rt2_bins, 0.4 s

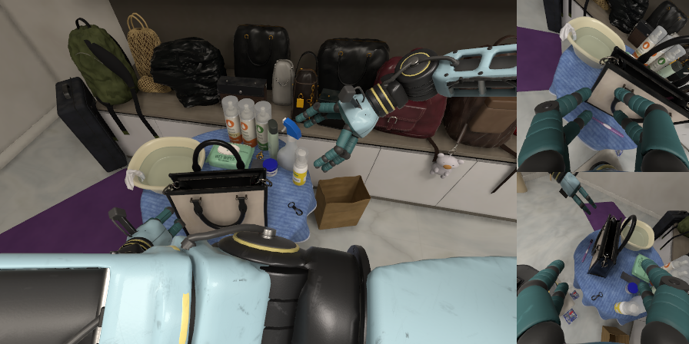R 434 212 863, -25 74 -63, 87 45 19, 104, tips 19 -60 131, 19 60 131, -19 60 131, -19 -60 131. L 232 525 735, 72 26 -64, 59 -73 36, 30, tips 19 23 131, 19 -23 131, -19 -23 131, -19 23 131. Camera 25 210 1265, 59 20 -78, 24 -97 -6

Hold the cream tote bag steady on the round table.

0 121 154 108 150 156 93 19 128 128 128 128 128 128 128 128 128 128 128 128 134 95 117 138 76 130 187 128 128 128 128 128 128 128 128 128 128 128 128
